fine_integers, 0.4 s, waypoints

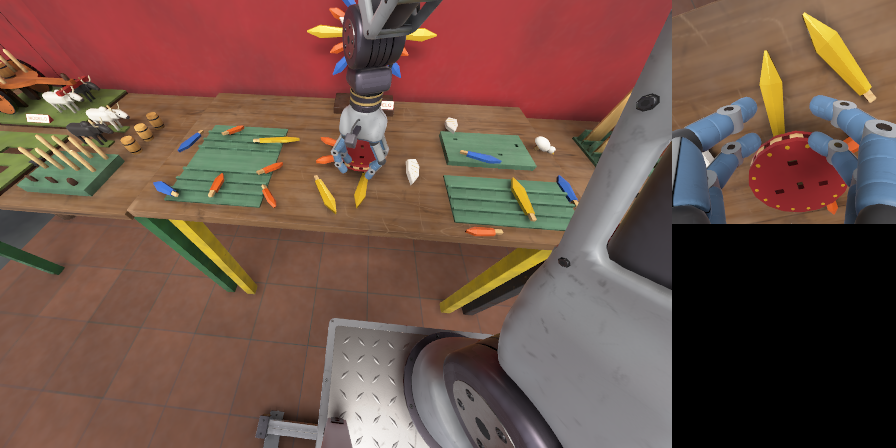R 735 184 928, 1 0 -100, 25 97 0, 44, tips 19 -30 146, 18 30 146, -18 31 146, -18 -30 147. Base. Camera 306 197 1299, 56 6 -83, 10 -100 0
73464,18442,92821,3899,31102,65,4441,1853,-3026,14627,1842,3015,14643,-1842,3052,14643,-1842,-3034,14667,0,0,0

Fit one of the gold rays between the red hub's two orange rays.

72183,17152,91782,2579,31224,37,4416,1853,-3061,14625,1842,3055,14639,-1842,3105,14661,-1842,-3022,14673,-2,-7,-6
